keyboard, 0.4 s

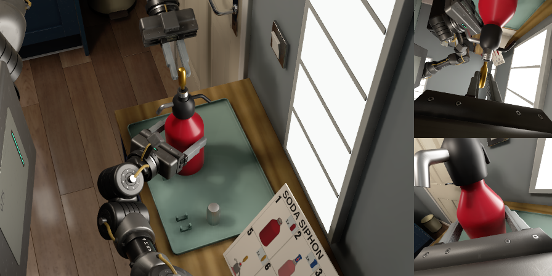R -49 1216 922, 60 21 77, 79 0 -62, 83. L -53 1031 934, 26 42 -87, 96 0 29, 15. Camera 2100, 0 80 60, 100 0 0

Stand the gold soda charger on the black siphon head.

R> x8 L> f20 x2
